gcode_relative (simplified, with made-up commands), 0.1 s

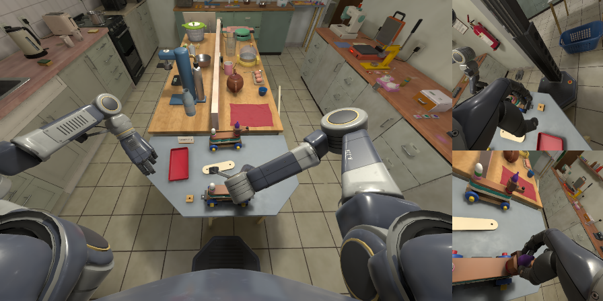R 369 -75 190, 0 0 -100, 88 -47 0, 23, tips 15 27 124, 23 65 125, 7 65 125, -10 40 66, -21 39 60. L 389 305 282, 0 0 -100, 74 68 0, 35, tips 15 -21 124, 24 -72 125, 6 -72 125, -10 -40 66, -22 -39 60. Base. Head 0 54. Camera 106 2 789, 58 0 -82, 0 -100 0

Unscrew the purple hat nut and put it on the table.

T1 G91 G1 X0.0 Y0.0 Z0.0 A0.0 B0.0 C0.0 S21.4
T1 M100 (index) 0.0 -1.3 0.0
T1 M100 (middle) 0.0 -1.7 0.1
T2 G91 G1 X0.0 Y0.0 Z0.0 A0.0 B0.0 C0.0 S35.8
